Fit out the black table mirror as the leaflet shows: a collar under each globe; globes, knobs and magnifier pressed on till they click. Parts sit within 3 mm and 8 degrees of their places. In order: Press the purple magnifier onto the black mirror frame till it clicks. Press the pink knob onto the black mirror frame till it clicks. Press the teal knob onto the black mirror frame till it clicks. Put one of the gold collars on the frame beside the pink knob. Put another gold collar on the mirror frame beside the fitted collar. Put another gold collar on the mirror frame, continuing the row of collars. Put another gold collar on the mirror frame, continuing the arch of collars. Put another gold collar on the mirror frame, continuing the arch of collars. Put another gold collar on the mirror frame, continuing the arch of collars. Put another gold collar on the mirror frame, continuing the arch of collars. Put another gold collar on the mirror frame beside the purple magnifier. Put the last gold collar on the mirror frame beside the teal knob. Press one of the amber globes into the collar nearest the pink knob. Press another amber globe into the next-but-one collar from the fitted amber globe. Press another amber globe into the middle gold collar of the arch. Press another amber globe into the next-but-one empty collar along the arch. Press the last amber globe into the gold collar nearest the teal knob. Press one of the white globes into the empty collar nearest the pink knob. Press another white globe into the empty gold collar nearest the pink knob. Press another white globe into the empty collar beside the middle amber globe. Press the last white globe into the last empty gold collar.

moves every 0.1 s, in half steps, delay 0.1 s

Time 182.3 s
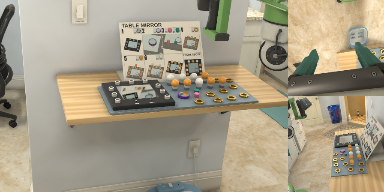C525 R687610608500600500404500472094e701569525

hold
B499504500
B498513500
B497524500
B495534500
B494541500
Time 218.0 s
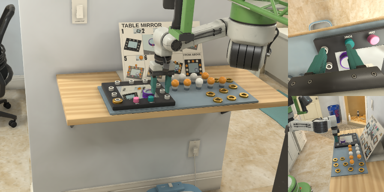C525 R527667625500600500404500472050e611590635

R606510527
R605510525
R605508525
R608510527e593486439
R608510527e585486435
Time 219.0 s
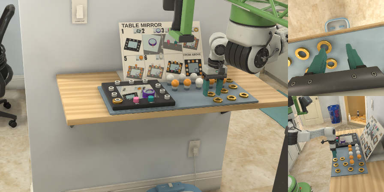C525 R587673639500600500404500472050e659586605

R531518507
R511510503
hold
hold
hold
R500508500
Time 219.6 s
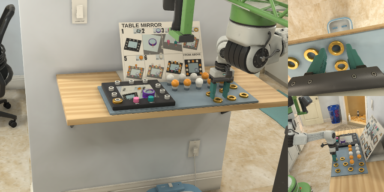C525 R593676641500600500404500472050e663587601

R500516500
R499518498
R499514498500500500460
R500508500500500500460
R500504500500500500460
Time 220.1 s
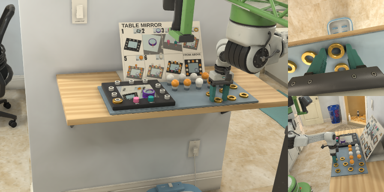C525 R593680641500600500404500472050e662590601

hold
hold
R500498500500500500460
R500498500500500500490
R500500500500500500490
R500500500500500500490
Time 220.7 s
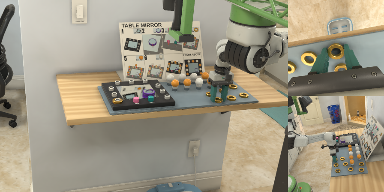C525 R593680641500600500404500472040e662590601

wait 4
R491476498
R476454497
R446450493e474466531
R414460492e453480553
R397474489e438496566
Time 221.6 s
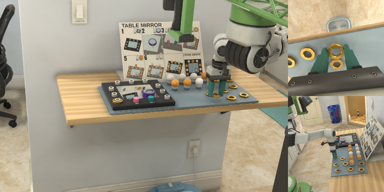C525 R587673640500600500404500472040e660586604

R392486488e425504572
R390492489
R390496489
R390498487
R390496489e401512554
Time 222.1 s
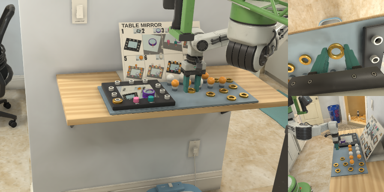C525 R558669637500600500404500472040e640587622

R390496489e400506548
R390496489e400506542
R390496489
R390500489
R392498486
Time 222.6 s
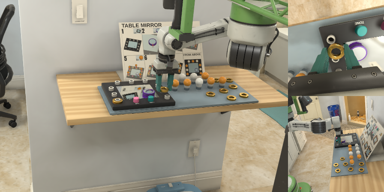C525 R529668634500600499404500472040e612590635

R392494486
R392496488e394504508
R390498489e392500501
R390498489e392504494
R395500489e397506489
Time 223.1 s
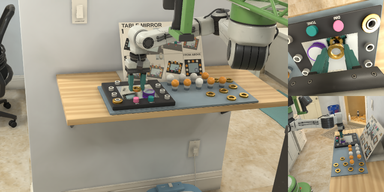C525 R502668632501600499404500472040e583593638

R412508491
R435512492
R468512497
R491508498
R500504500
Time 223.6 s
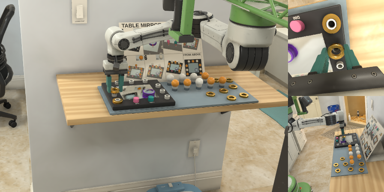C525 R480670629500600500404500472040e564596635

hold
hold
hold
R502508499
R502518499
R500520500
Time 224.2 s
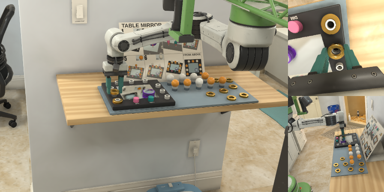C525 R479672629500600500404500472040e564597635

R500514500500500500510
R500508500
R500504500
hold
hold
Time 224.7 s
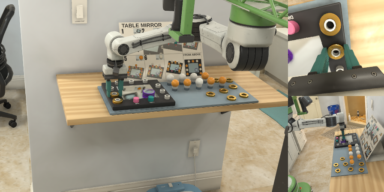C525 R479675629500600500404500472044e563599635

hold
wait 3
R504474501
R513450502e516464506
R545448510
R578462519
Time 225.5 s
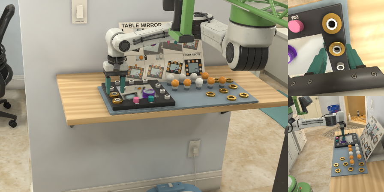C525 R481670630500600500404500472050e565596636

R600478527e598482515
R606494527e603488509
R605504525e603492503
R605510525e603494497
R606508527
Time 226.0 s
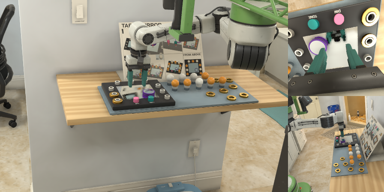C525 R505665636500600500404500472050e590591638

R606508527
R605510525e598498479
R605512525e596492474
R606510527
R606510527
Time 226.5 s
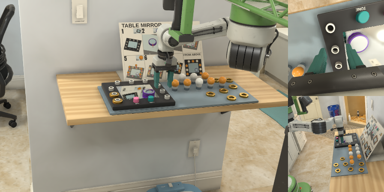C525 R534668643500600500404500472050e617590634

R604510526e588494459
R604510526e581492455
R606510527e576496453
R606510527e575496449
R606510527e566492449
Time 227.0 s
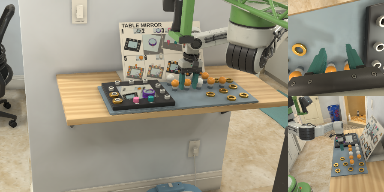C525 R562671649500600499404500472050e640590622

R601516524e559496451
R583516521
R559520516
R531518507
R511510503
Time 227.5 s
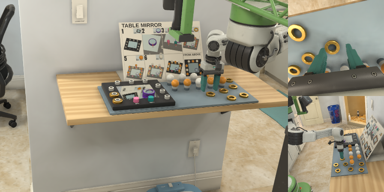C525 R585675655500600499404500472050e654589611

R500504500
hold
hold
R499508498
R499514498
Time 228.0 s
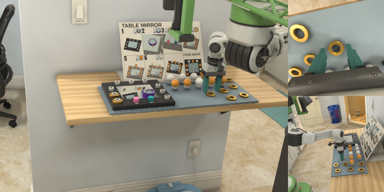C525 R587676656500600500404500472050e654590610

R500516500
R500514500500500500460
R500508500502500499460
R500504500502500499460
R500502500500500500460
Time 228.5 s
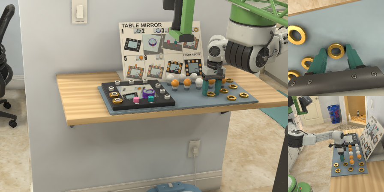C525 R587680656500600500404500472048e654593611

R500500500500500500460
hold
hold
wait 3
R491478498
R476454497
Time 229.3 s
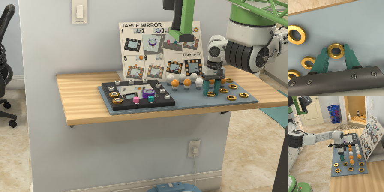C525 R587680656500600500404500472040e654593611

R446446493e472466525
R418454491e452470541
R401468490e436486552
R394480487e428500554
R390492489e422506554
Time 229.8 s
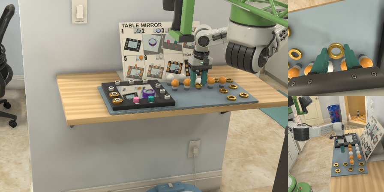C525 R568668654501600500404501472040e645587618

R390498489e417510550
R392498488e414510546
R392496486e410512541
R390496489501500502500e404506537
R392502486
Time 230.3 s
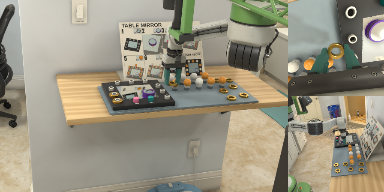C525 R538668651501600500404501472040e623589632

R392494488
R392498488
R390500489e396504514
R392498488
R392496488
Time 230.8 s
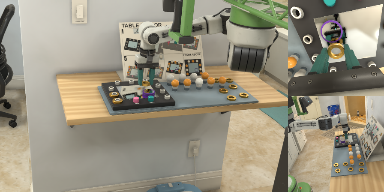C525 R509668648500600500404500472040e596592638

R392500488
R392502488e395508489
R396502487e397504482
R414506490
R438514493
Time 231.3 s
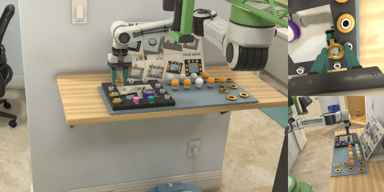C525 R481668645500600500404500472040e568594636

R468512497
R489510499
hold
hold
hold
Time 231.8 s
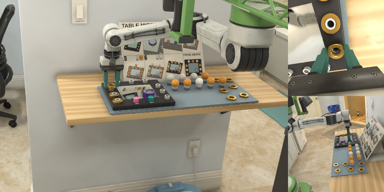C525 R475671644500600500404500472040e559597634

R502508499
R502516499
R500518500
R500514500500500500510
R499510498
hold
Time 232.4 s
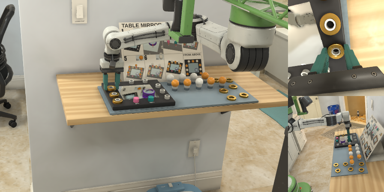C525 R475674644500600500404500472040e559599634

hold
hold
hold
R500500500
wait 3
R504474501e505480503
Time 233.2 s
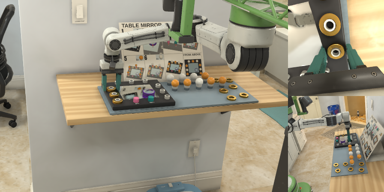C525 R475675644500600500404500472050e559599634

R515450500e515464510
R546446501e551462516
R580460503e585472521
R604478505e600482521
R609492503e606488514
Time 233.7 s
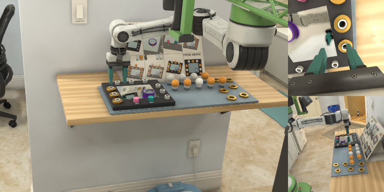C525 R484665645500600500404500472050e569593637

R609502503e609492508
R609506503e602496501
R609506503e605492494
R609508503e603494488
R609508503e603496482
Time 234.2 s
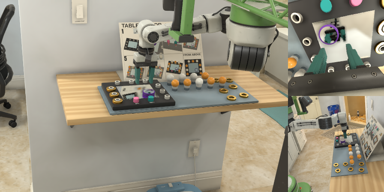C525 R513665645499600501404500472050e598590638

R609510503e601498476
R609510503e597496469
R607508504e594494464
R609508503e594494458
R609504503e592490452
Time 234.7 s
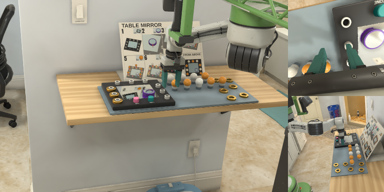C525 R543668646500600500404500472050e625589630

R609510503e589494447
R609510503e585494442
R609508503e576492440
R607508504e571492437
R607508504e566492435
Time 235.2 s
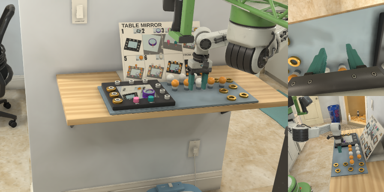C525 R572670647500600500404500472050e649587616

R609510503e561494432
R609510503e557494431
R606512504e548494436
R585516504
R561520501
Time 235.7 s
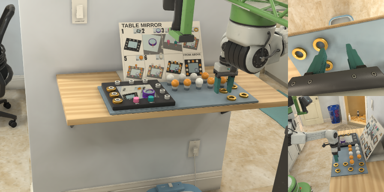C525 R601673648500600500404500472050e665585597

R534516501
R513508500
R500504500
hold
hold
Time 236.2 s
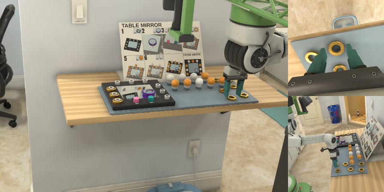C525 R609676648500600500404500472050e668587593

hold
R500508500
R500516500
R500516500
R500512500500500500460
R500508500500500500460
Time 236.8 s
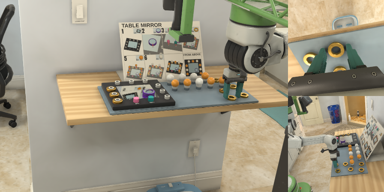C525 R609679648500600500404500472050e668589593

R500504500500500500460
R499502498500500500460
R499500498500500500490
R499500498500500500490
R502500499500500500490
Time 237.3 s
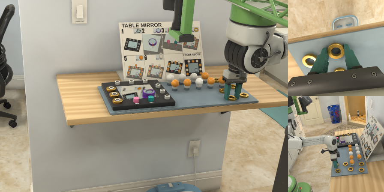C525 R609680648500600500404500472041e668590593

hold
hold
R500500500
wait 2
R494476500
R484450503
R459436504e482458522
R431438506e468458541
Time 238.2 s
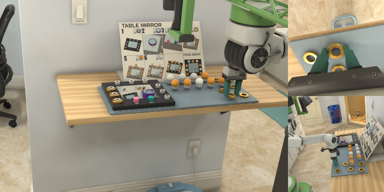C525 R608675648500600500404500472041e667587593

R409450508e456474557
R401468510e446490566
R395484510e439500570
R393492511e430508573
R393496511e425508570
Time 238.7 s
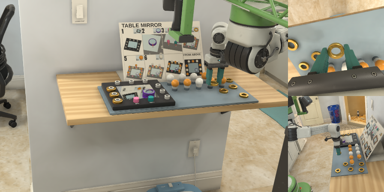C525 R584664651500600500404500472041e655581608

R391498511e425508564
R391498511e416514562
R393498511e413514557
R395498512e412506549
R393500511
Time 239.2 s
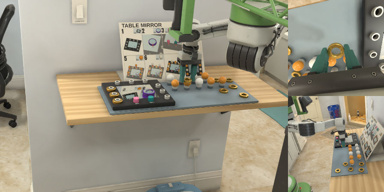C525 R555663654500600500404500472041e634584626

R393496511
R393496511
R393498511e402510529
R393498511e396502522
R393498511
